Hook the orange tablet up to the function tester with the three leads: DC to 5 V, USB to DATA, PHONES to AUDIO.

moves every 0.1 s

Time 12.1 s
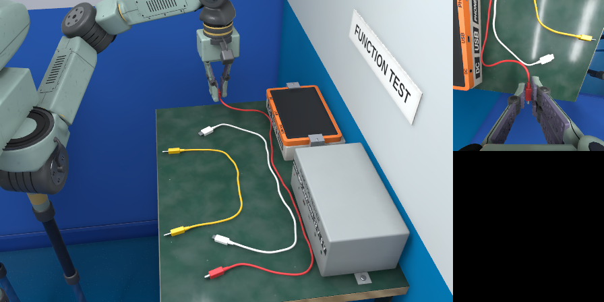C541 R500647479500600500402500482010e421622507

R516499500500555499500e513499496
R515499500500555500500e514500496
R515499500500554500500e514500496
R515499499500554500500e515501496
R516500499501554499500e513497495
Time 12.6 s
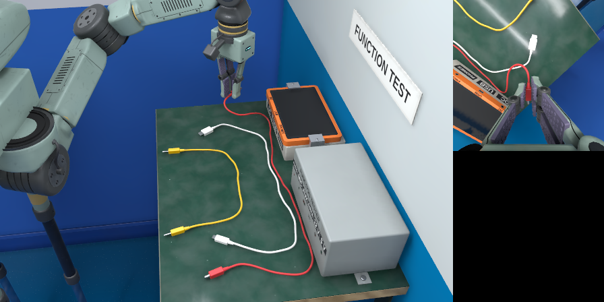C541 R508647479500600500430500572010e429622505

R517504500501550499500e514502496
R518508501500542500500e517509498
R516513501500531500500
R514514501500521500500
R509511500500512500500
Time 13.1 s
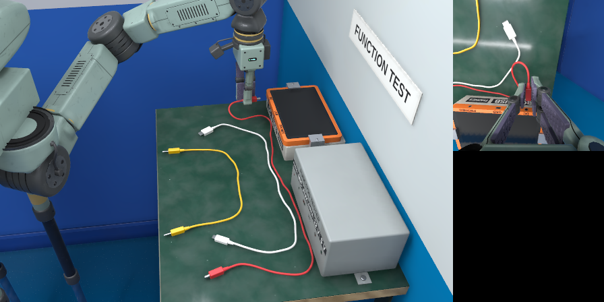C541 R516652479500600500483500598010e437626504

R505506501500505500500
R502503500500502499500
hold
R500500500
hold
hold
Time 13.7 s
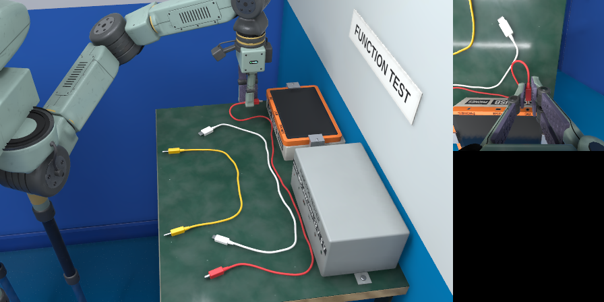C541 R517653480500600500486500599010e437627504

R504500500
R509500499
R510500500
R509500501
R507500501
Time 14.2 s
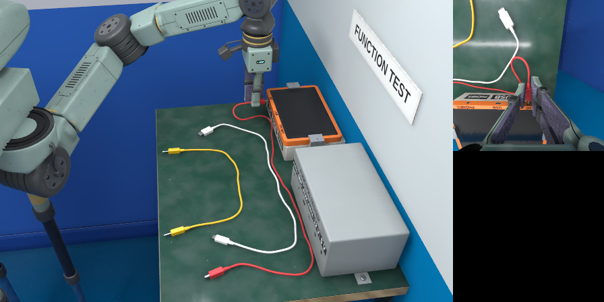C541 R521653480500600500486500599010e440627502

R507500500
R508500501501500499500
R509500501500500498500
R510500501500500497500
R511501501500500496500
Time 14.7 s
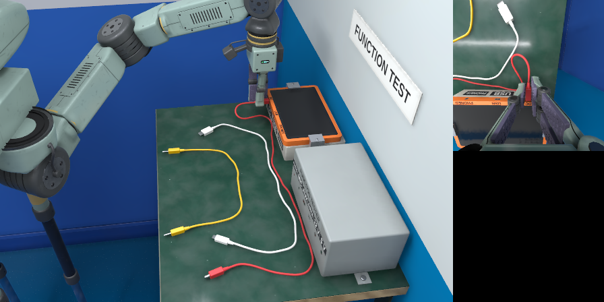C541 R523653480500600500486500599010e443627501

R510500501
R509500500
R504500500500499498500
R499500499500499499500
R498500499
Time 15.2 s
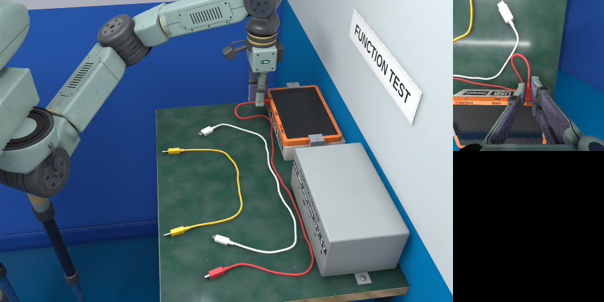C541 R523653480500600500485500599010e443627501

R498500499500500500500
hold
hold
R500500500500500500500
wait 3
R499500500500500500511
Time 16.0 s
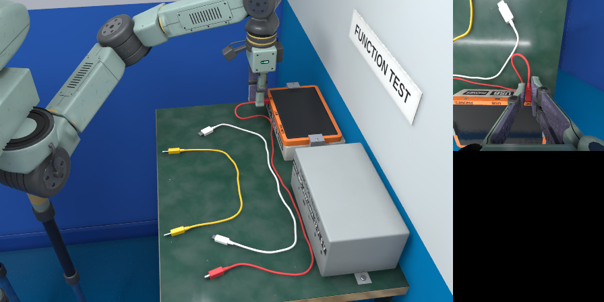C541 R523653480501600500485500599010e442627501

hold
hold
hold
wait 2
R498497500
R496493499500498501500
